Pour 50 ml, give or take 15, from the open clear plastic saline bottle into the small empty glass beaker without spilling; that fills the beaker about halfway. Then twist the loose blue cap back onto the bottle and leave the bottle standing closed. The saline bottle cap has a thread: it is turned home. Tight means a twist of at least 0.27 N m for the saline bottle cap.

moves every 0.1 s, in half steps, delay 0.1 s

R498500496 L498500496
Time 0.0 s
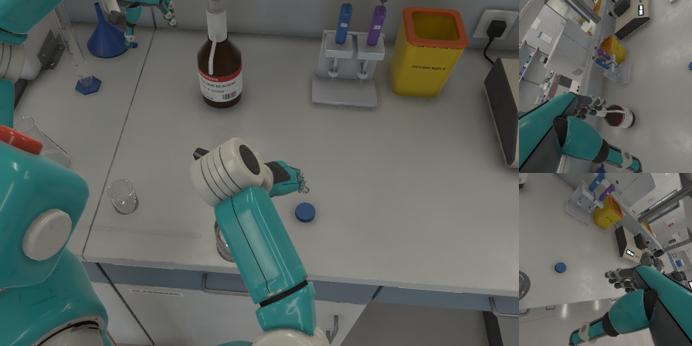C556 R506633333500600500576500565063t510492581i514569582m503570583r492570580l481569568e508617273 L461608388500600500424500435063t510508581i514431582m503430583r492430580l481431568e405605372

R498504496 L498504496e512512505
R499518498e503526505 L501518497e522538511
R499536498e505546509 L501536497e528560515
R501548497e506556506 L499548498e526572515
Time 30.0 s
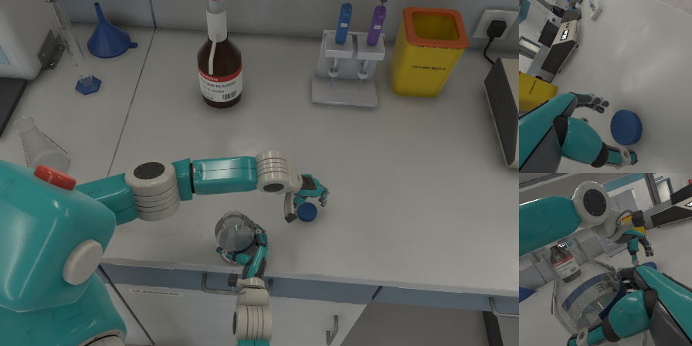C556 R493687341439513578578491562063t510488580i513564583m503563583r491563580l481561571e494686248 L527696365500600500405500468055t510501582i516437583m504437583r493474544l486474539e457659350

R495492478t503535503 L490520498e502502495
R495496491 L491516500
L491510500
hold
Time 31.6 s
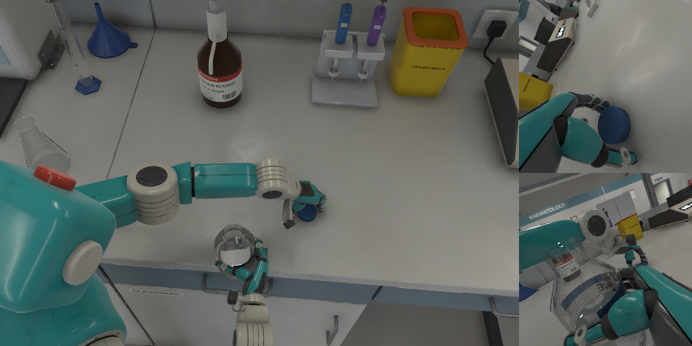C556 R493686337439513578577490563063t513488580i513564583m503563583r492562580l481560572e494685246 L527701365500600500405500468055t510501582i516437583m504437583r493474544l486474539e457660349

hold
R496498500 Lt500498500i500503500m500502500
Lt500495500i500505500m500505500
Lt500495500i500505500
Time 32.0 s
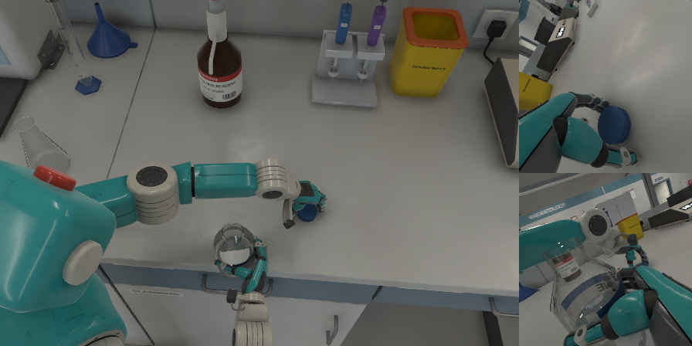C556 R493686337439513578577491563063t513488580i513564583m503563583r492562580l481560572e494685246 L527701365500600500405500468054t510501582i516437583m504437583r493474544l486474539e457660349

Lt500495500i500505500m500505500
Lt500495500i500505500m500505500
Lt500495500i500505500m500505500
Lt500495500i500505500m500505500
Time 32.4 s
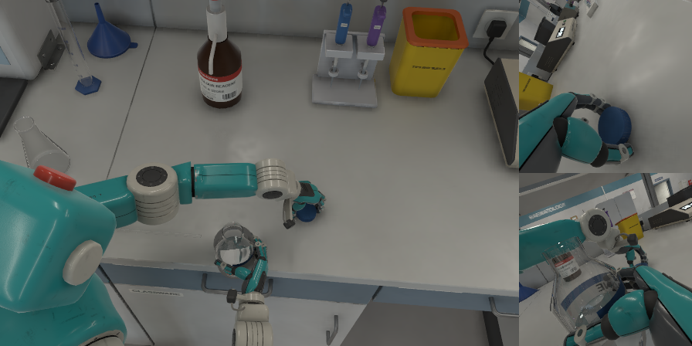C556 R493686337439512578577490563063t513488580i513564583m503563583r492562580l481560572e494685246 L527701365500600500405500468040t510494582i516445583m504444583r493474544l486474539e457660349

Lt500501500i500505500m500505500
Lt500497500i500501500m500501500
Lt501485498i499505499m500505498r500500499l500500499
Lt502472493i499509498m500509497r500500498l500500498
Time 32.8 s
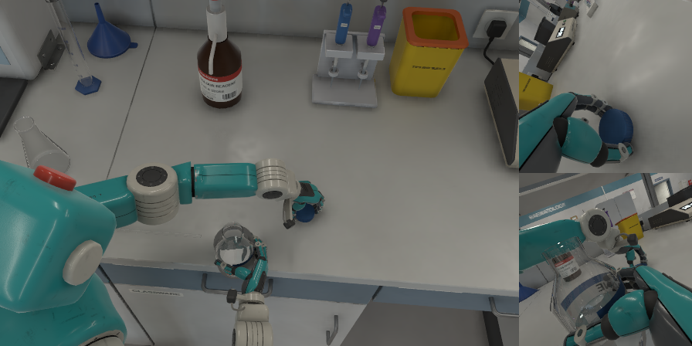C556 R493686337439512578577490563063t513488580i513564583m503563583r492562580l481560572e494685246 L527701365500600500405500468037t510494582i516447583m504447583r493474544l486474539e457660349

Lt502470491i499514497m500513496
Lm500514496r500500498
L489476497500498500500t502472491i499517497m500517495r500500498l500500498
L484446495500494500500
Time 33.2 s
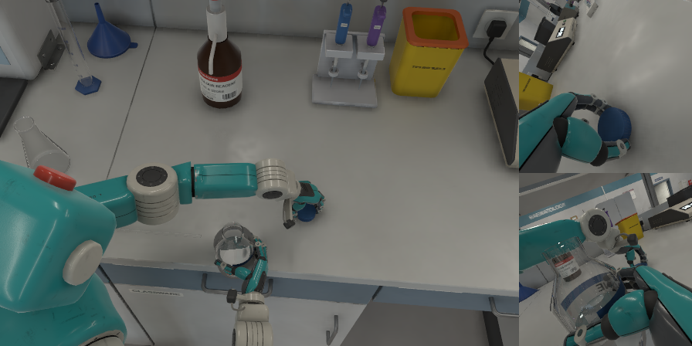C556 R493686337439512578577490563063t513488580i513564583m503563583r492562580l481560572e494685246 L527700365500600500405500468034t510491582i516447582m504446582r493474541l486474537e456659351

R494498506 L473422492500488500500r500500498
R492496511 L463408486500482500500
R493496522r499496500 L457404482500474500500t502470490i497515497m500515496r500500498l500500498
R494498531 L450406479500470500500
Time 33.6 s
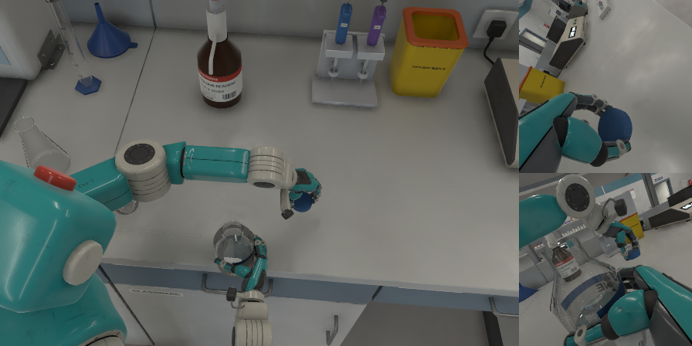C556 R492686338439512578577491563063t513488580i513564583m503563583r492562580l481560572e494686247 L523686363500600500408500460034t510491582i517449583m504447582r493474539l486474536e452653359

R493502538 L448410478500468500500e480452517
R493504538 L445416477500466500500e482448509
R494504528 L445436477500464500500
R497504515 L445458477500464500500
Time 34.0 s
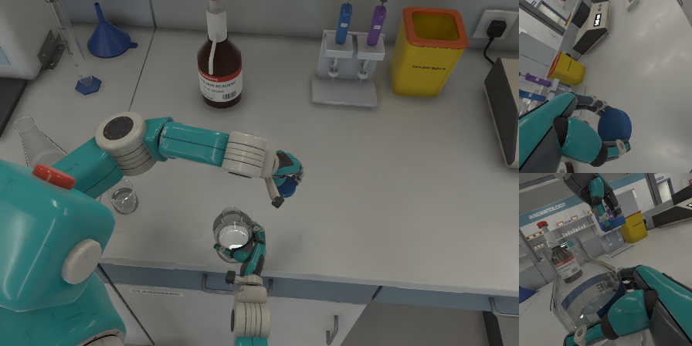C556 R492687346438513578577490563063t513488580i513564583m503563583r491562580l481560572e493690255 L512666359500600500421500439034t510491582i515448583m504447583r494474538l486474534e447643363

R497502506 L446478474500466500500
R496502500 L446494474498464501500
L445502477498464501500e491486505
L446504479500464500500e490480503
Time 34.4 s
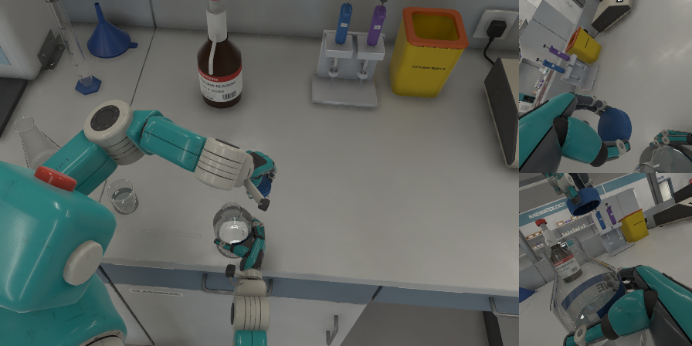C556 R492688348439512578577490563063t514488580i513564583m503563583r491562580l481560572e493691257 L500661353500600500443500418034t510491582i515448583m504447583r494474538l486474534e444638365

R496500500 L451510481500470500500e491478500
L462518484500476500500e495484498
Rt498535503r501496500 L475518491500484500500e497492499
L486516496498492501500e500500500
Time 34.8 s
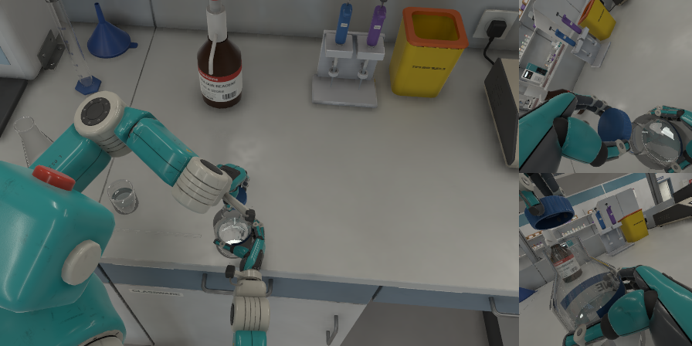C556 R492688348439512578577490563063t514488580i513564583m503563583r491562580l481560572e493691257 L491664349501600501461501408034t510491582i515448583m504447583r494474538l486474534e442634365

L492510498498496501500
Lt504471490i499516496r500499500l500499500
L497500499
hold
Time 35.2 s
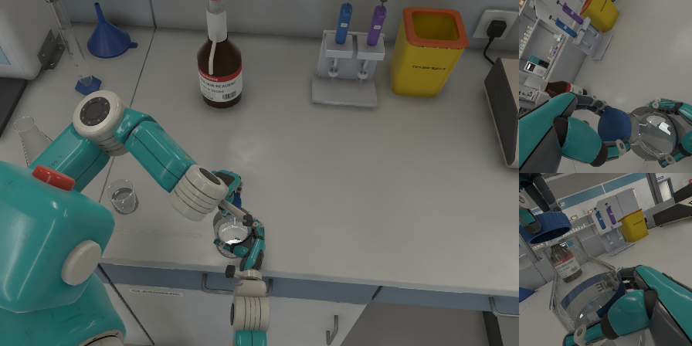C556 R492688348439512578577490563063t514488580i514564583m503563583r492562580l481560572e493691257 L490666349500600500463500407034t510491582i516448583m504447583r494473538l486473534e442634365

hold
hold
Rt497535503 L496498500
L494498501
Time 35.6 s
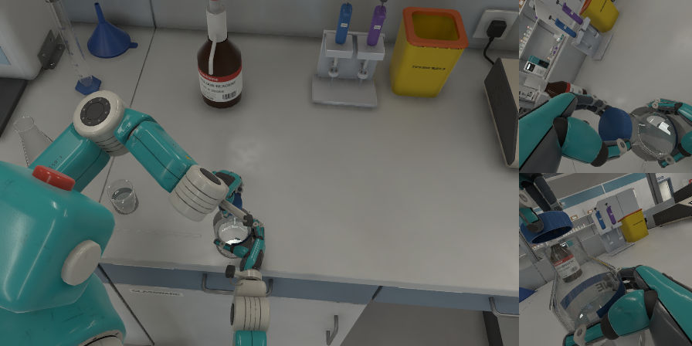C556 R492688348439512578577490563063t514488580i514564583m503563583r492562580l482560572e493691257 L490666349500600500463500407034t511491582i516448583m504447583r494473538l485473534e442634365

hold
hold
L499502494t501471490r500499499e503492494
L503506489502500499500e508490489
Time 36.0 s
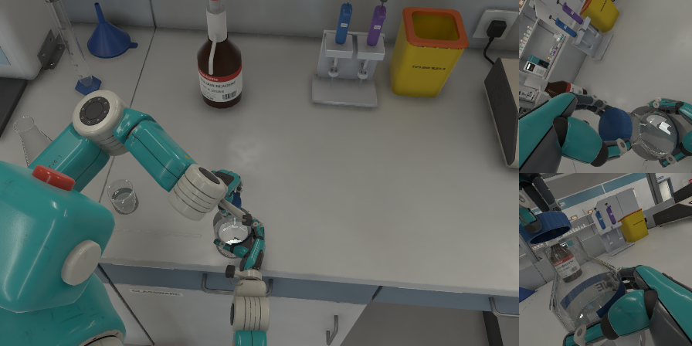C556 R492688348439512578577490563063t514488580i514564583m503563583r492562580l482560572e493691257 L490666349500600500463500407034t511491582i516448583m504447583r494473538l485473534e442633365

Rt496535503 L502508492e507494492
L499508498e503496496
hold
hold
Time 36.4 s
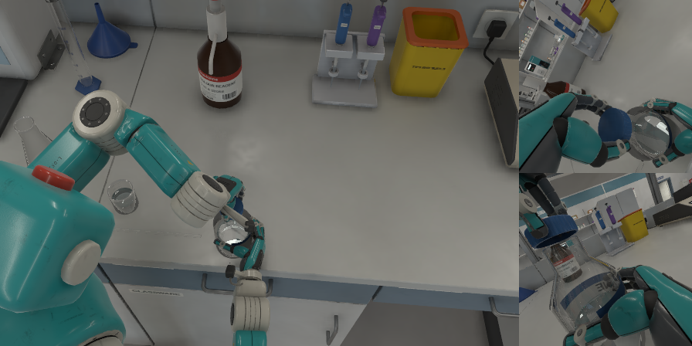C556 R492688348439512578577491563063t514488580i514564583m503563583r492562580l482560572e493691257 L491667348500600501463501407034t510491582i516448583m504447583r494472537l485473534e442632364

hold
hold
L498500501
L498502501e500492496
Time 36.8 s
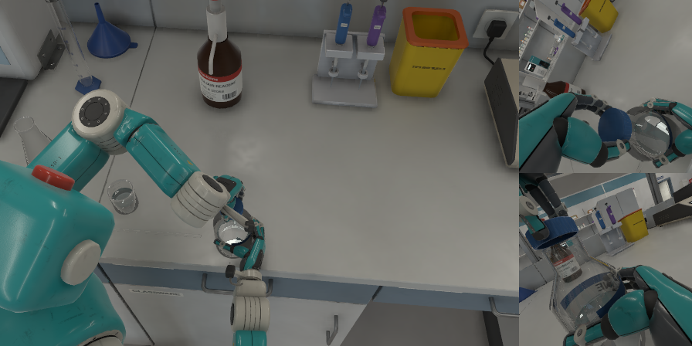C556 R492688348439513578577491563063t514488580i514564583m503563583r492562580l482560572e493691257 L491667348500600501463501407034t510491582i516448583m504447583r494472537l485473534e442632364

L497506499e500492496
Rt495535503l501500500 L497508499e501496497
L497508499
L496508500
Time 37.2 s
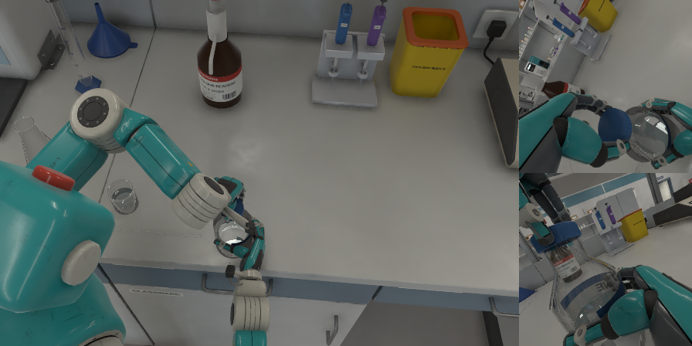C556 R492688348439512578577491563063t514488580i514564583m503563583r492562580l482560572e493691257 L491669348500600501463501407034t510491582i516448583m504447583r494472537l485473534e442631363

L497508499
L498506501
hold
hold
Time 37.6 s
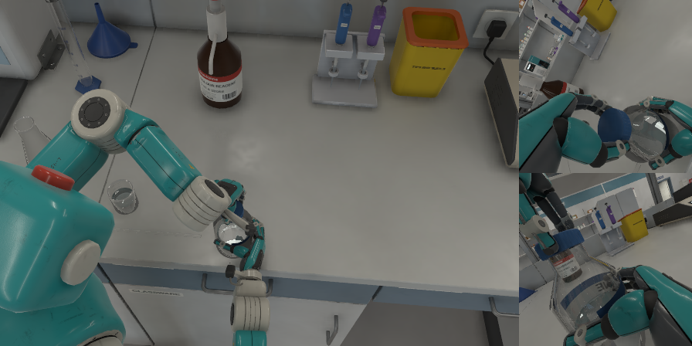C556 R492688348439513578577491563063t513488580i514564583m503563583r492562580l482561571e493691257 L491670348500600501463501407034t510492582i516449583m504447583r494472537l485473534e442631364

L497502499500522500500
L497502499500548500500t503471491i498513497m500514496r500499500
L496502500500566500500
Rl499500500 L496502500500580500500t503473492i499512497m500513496
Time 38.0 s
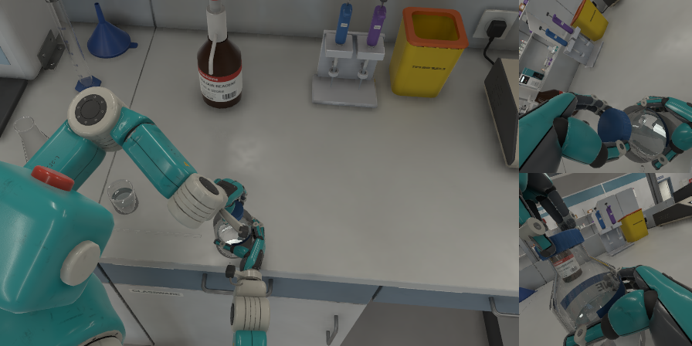C556 R492688348439513578577491563063t513488580i514564583m503563583r492562580l482561571e493691257 L491670348500600501448501414034t510492582i516449583m504448583r494472537l485473534e440632366

L497502499500590500500
L497502499500594500500t501473493e453522532
L497502499500596500500m500512497
L497502499500598500500
